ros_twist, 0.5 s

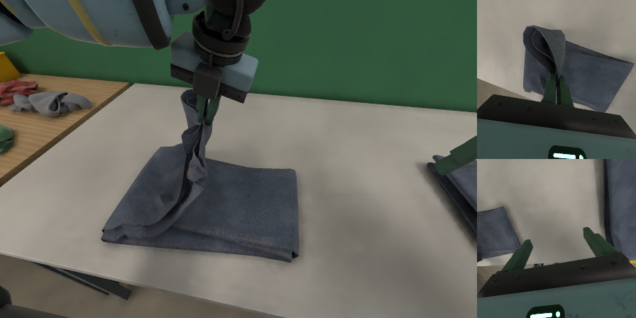R 471 -313 1000, 13 18 -98, -1 -98 -18, 100. L 512 126 1027, 14 29 -95, 0 -96 -30, 5. Base. Head 10 45. Camera 222 14 1223, 70 12 -71, 17 -98 0

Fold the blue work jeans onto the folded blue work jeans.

right_twist: {linear: {x: 0.000, y: 0.000, z: 0.000}, angular: {x: 0.00, y: 0.00, z: 0.00}}
right_gripper: {position: 0.100}
left_twist: {linear: {x: -0.001, y: -0.145, z: -0.092}, angular: {x: 0.11, y: -0.01, z: -0.01}}
left_gripper: {position: 0.004}
cmd_vel: {linear: {x: 0.000, y: 0.000}, angular: {z: 0.000}}
head: {pan: 0.00, tilt: 0.00}
